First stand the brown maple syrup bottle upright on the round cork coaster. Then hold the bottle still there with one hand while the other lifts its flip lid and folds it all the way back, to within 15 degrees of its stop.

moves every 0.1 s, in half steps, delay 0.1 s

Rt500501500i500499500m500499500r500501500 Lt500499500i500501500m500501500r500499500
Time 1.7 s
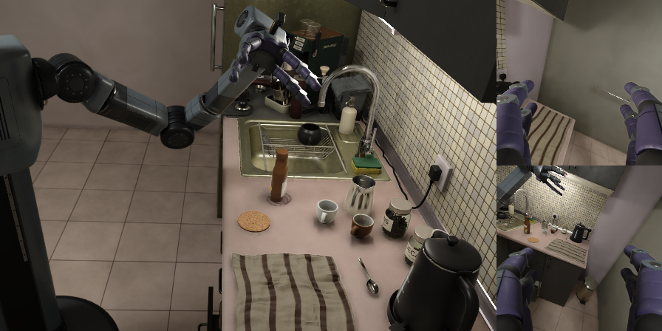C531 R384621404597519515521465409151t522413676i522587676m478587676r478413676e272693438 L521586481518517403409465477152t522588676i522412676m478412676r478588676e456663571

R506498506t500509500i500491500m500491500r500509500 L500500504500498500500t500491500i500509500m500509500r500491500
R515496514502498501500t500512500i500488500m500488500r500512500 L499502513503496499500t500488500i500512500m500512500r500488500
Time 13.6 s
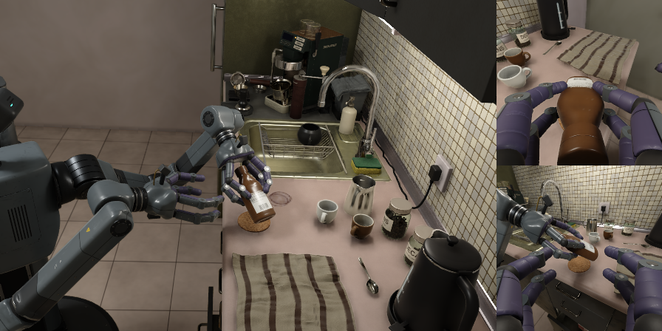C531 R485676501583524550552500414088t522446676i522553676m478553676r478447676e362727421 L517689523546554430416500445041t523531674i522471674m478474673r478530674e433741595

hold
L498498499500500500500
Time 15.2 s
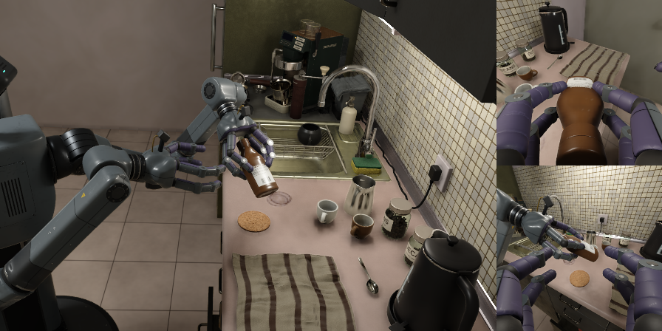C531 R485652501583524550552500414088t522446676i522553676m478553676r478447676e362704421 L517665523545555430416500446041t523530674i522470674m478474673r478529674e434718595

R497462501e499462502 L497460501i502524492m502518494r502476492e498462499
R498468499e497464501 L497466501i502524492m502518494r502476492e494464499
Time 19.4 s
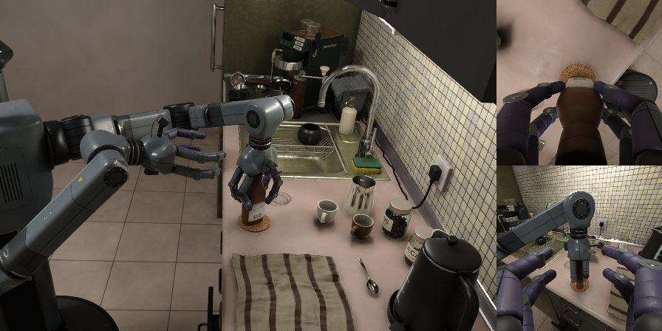C531 R485644501583524550552500414088t522446676i522553676m478553676r478447676e362695421 L518691522499600501417500444048t523533674i522467674m478471674r478532674e456667596

Lt499526501i500475501m500470501r500527501
L498498499t499531501i500470501m500467501r500530501
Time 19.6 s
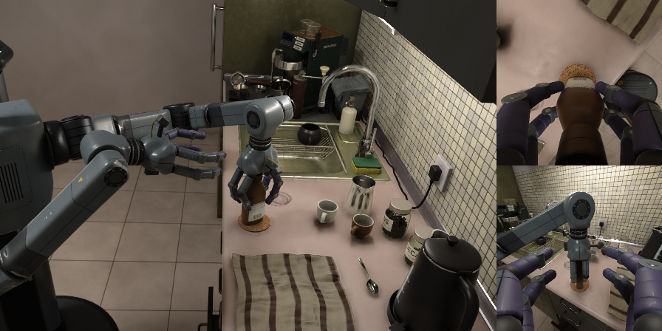C531 R485644501583524550552500414088t522446676i522553676m478553676r478447676e362695421 L518692522499600501417500444056t523538674i522463675m478467674r478536675e456668596

L497492501497500498500i500474500m500474500r500525500
L498484503493500496500t500511500i500486500m500486500r500514500
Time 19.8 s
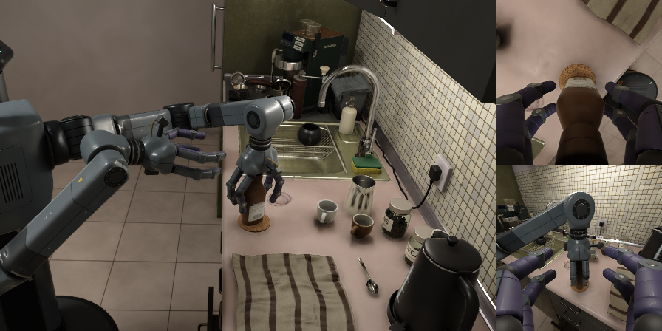C531 R485644501583524550552500414088t522446676i522553676m478553676r478447676e362695421 L518692522499600501417500444095t522559676i522445676m478445676r478556676e456668596

L496472507487500490500r500506500
L492462509481500486500e476534516
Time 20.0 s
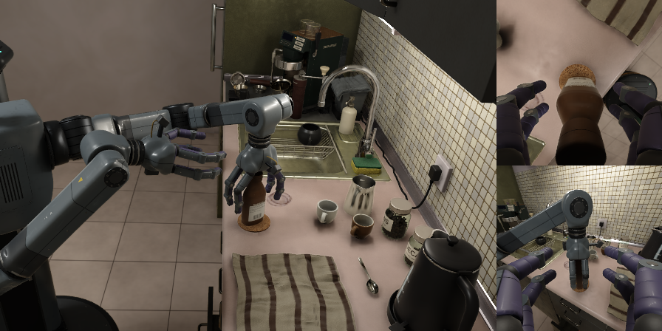C531 R485644501583524550552500414088t522446676i522553676m478553676r478447676e362695421 L518690522500600499417500444117t522568675i522432676m478433676r478568676e455668597

L489452514474500484500
L490446517471500482500
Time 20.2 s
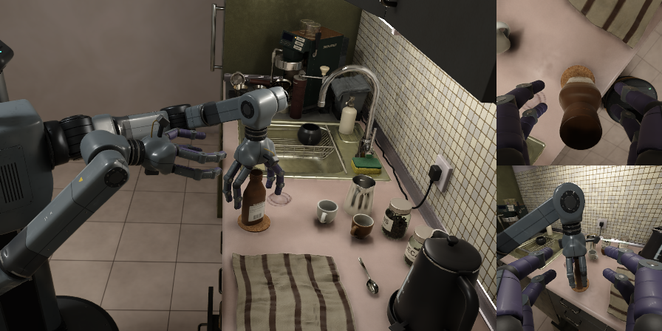C531 R485644501583524550552500414088t522446676i522553676m478553676r478447676e362695421 L517686523506599492417500444119t522569676i522431676m478431676r478569676e452672599

L492444521470500479500
L494444522470500479500
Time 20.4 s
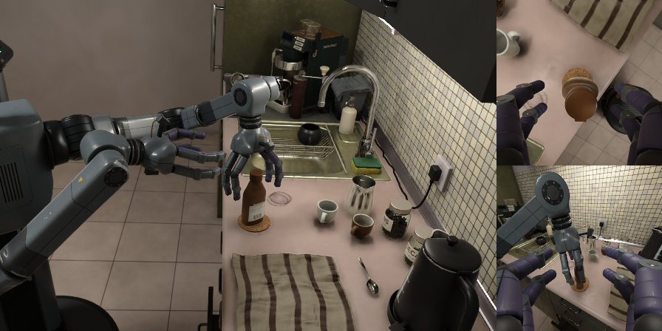C531 R485644501583524550552500414088t522446676i522553676m478553676r478447676e362695421 L516680525513597481417500444120t522569676i522431676m478431676r478569676e449677601

L493446526472500481500
L494446529472502481500
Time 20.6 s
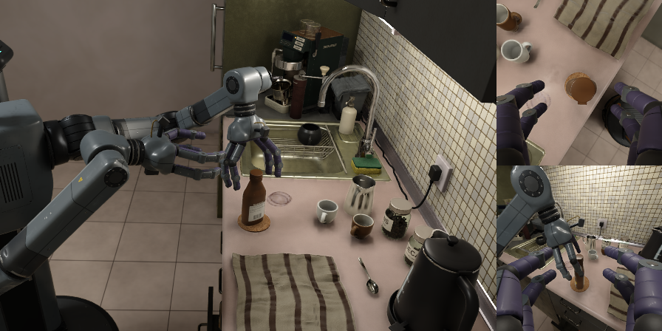C531 R485644501583524550552500414088t522446676i522553676m478553676r478447676e362695421 L516674527520593470417500444120t522569676i522431676m478431676r478569676e445682602

L496446533469502481500
L499446537469500481500e464532509
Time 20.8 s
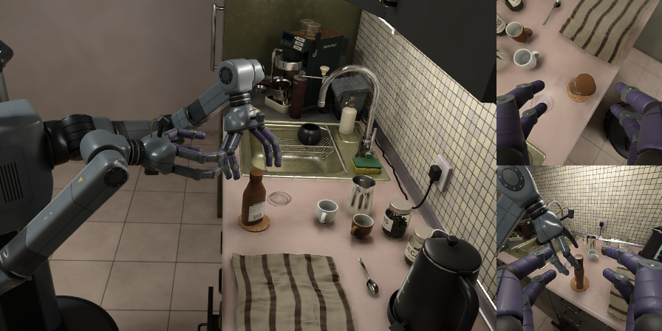C531 R485644501583524550552500414088t522446676i522553676m478553676r478447676e361695421 L515668530527588460417500444120t522569676i522431676m478431676r478569676e441687603

L501448540472500481500e464530509
L500448542472500481500e472536499
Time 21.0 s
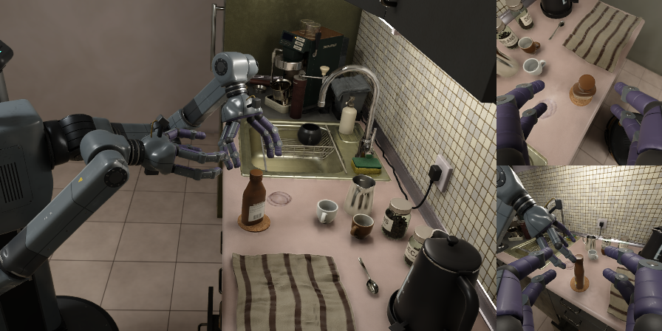C531 R485644501583524550552500415088t522446676i522553676m478553676r478447676e361694421 L516662533533580450417500444120t522569676i522431676m478431676r478569676e438691604

L501448545470500479500
L503448544470500479500
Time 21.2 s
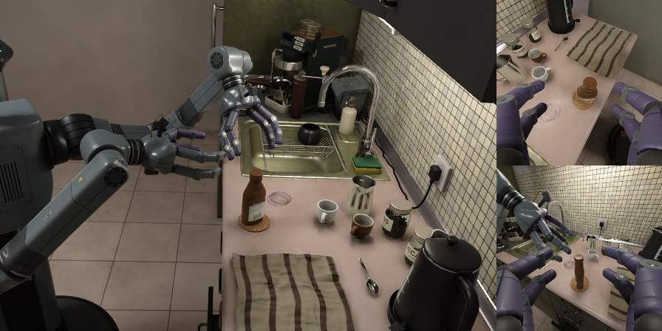C531 R485644501583524550552500414088t522446676i522553676m478553676r478447676e361694421 L516656538539572442417500444120t522569676i522431676m478431676r478569676e435694604

L502448543469500481500
L500448542469502481500
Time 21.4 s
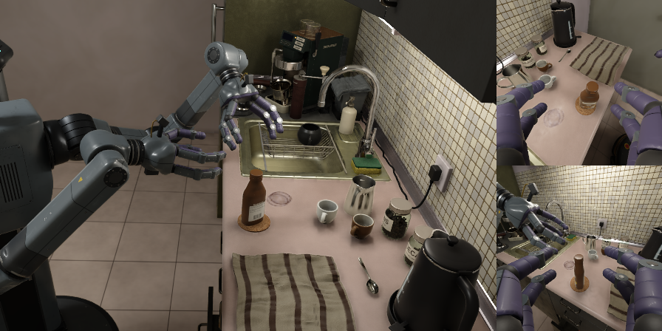C531 R485644501583524550552500414088t522446676i522553676m478553676r478447676e361694421 L516649542544561434417500444120t522569676i522431676m478431676r478569676e433699602

L502450543472500481500
L503452542474500482500
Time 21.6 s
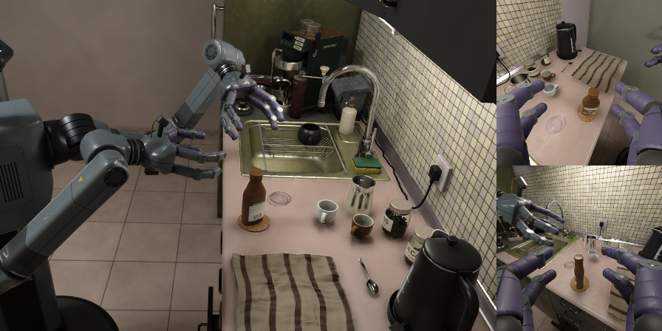C531 R485644501583524550552500414088t522446676i522553676m478553676r478447676e361694421 L516643547547550427416500445120t522569676i522431676m478431676r478569676e432702600

L502458534477500484500
L502466527481500486500
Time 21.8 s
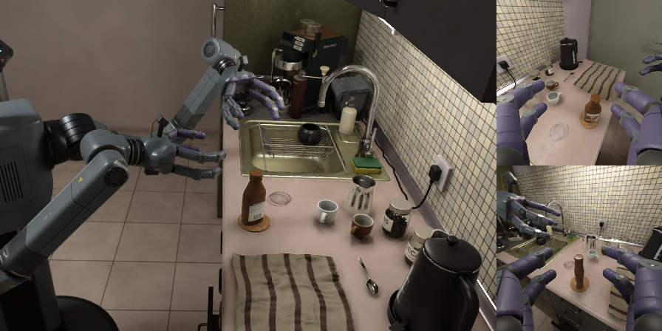C531 R485644501583524550552500414088t522446676i522553676m478553676r478447676e361694421 L517637552551539423416500445120t522569676i522431676m478431676r478569676e432705598

L500476516486500492500
L498486511491500495500
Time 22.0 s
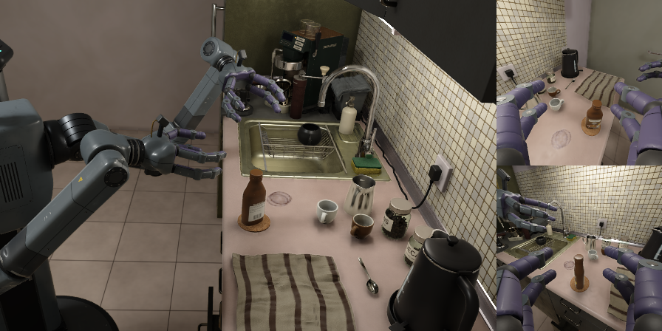C531 R485644501583524550552500414088t522446676i522553676m478553676r478447676e361694421 L517633555552530420416500445120t522569676i522431676m478431676r478569676e433706597

hold
hold
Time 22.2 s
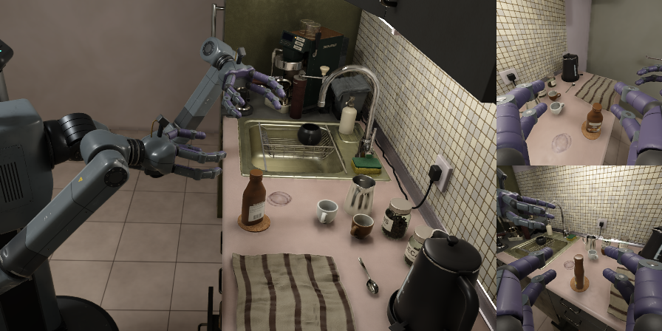C531 R485644501583524550552500414088t522446676i522553676m478553676r478447676e361694421 L517632556553526419416500445120t522569676i522431676m478431676r478569676e433707596

hold
R500504500 L500504500
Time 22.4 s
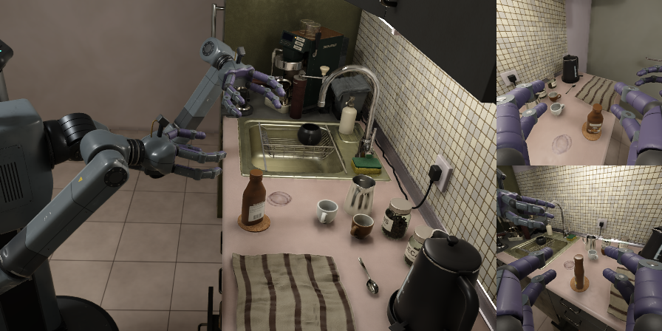C531 R485644501583524550552500414088t522446676i522553676m478553676r478447676e361694421 L517631556553526419416500445120t522569676i522431676m478431676r478569676e433707596

R500514500e502514501 L500514500e498514503
R500528500e502530501 L500528500e500528504
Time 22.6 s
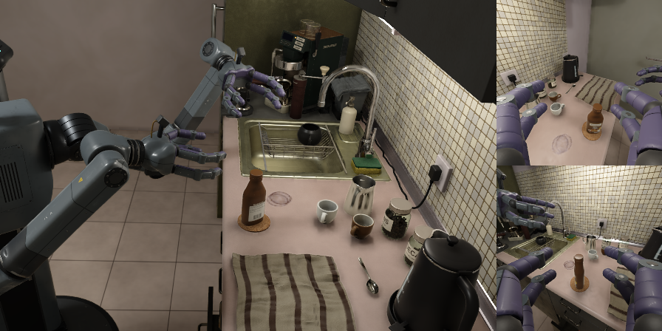C531 R485644501583524550552500414088t522446676i522553676m478553676r478447676e361695421 L517632556553526419416500445120t522569676i522431676m478431676r478569676e433708596

R500540500e502540501 L500540500e500542500
R500550500e497546501 L501550498e495548497
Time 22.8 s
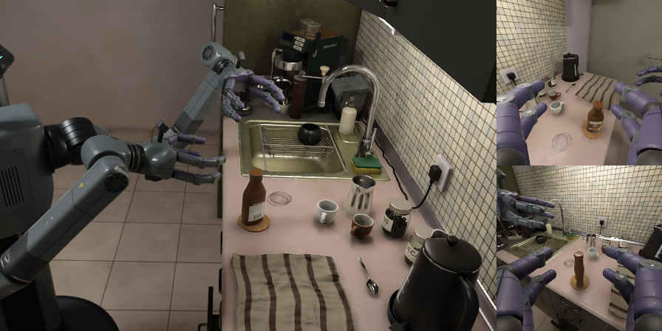C531 R485648501583524550552500414088t522446676i522553676m478553676r478447676e361698421 L517636556553526419416500445120t522569676i522431676m478431676r478569676e433711596

R498550499e496546500 L498550499e495548497
R498542499e500540500 L498542499e498542499
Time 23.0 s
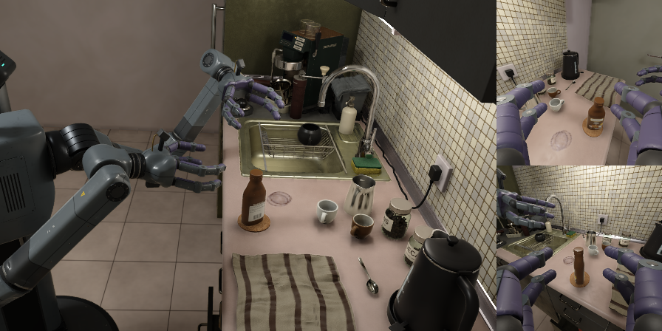C531 R485654501583524550552500414088t522446676i522553676m478553676r478447676e361703421 L517642556553526419416500445120t522569676i522431676m478431676r478569676e432716596

R498538499e502538501 L498536499e502538501
R500540500e502538501 L500538500e500540500
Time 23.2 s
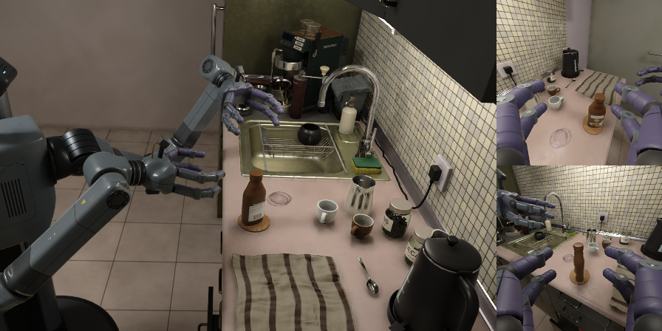C531 R485659501583524550552500414088t522446676i522553676m478553676r478447676e361708421 L517647556553526419416500445120t522569676i522431676m478431676r478569676e432721596

R500538500e502538501 L500538500e500538500
R500538500e502536501 L500538500e500538500
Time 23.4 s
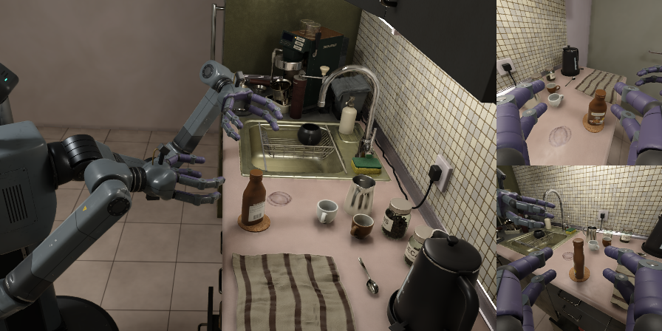C531 R485663501583524550552500414088t522446676i522553676m478553676r478447676e361712421 L517651556553526419416500445120t522569676i522431676m478431676r478569676e432725596

R498536499e500536500 L498536499e500538500
R498534499e503536499 L498534499e502536501
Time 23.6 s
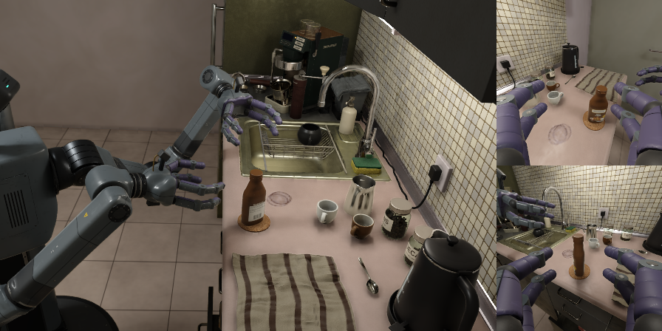C531 R485667501583524550552500414088t522446676i522553676m478553676r478447676e361716421 L517655556553526419416500445120t522569676i522431676m478431676r478569676e432729596

R498528499e506534501 L500528500e505532503
R500518500e506522501 L500516500e508522502
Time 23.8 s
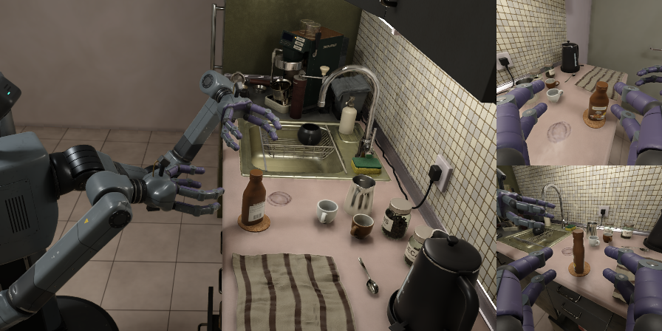C531 R485671501583524550552500414088t522446676i522553676m478553676r478447676e361720421 L517659556553526419416500445120t522569676i522431676m478431676r478569676e432733596

hold
hold
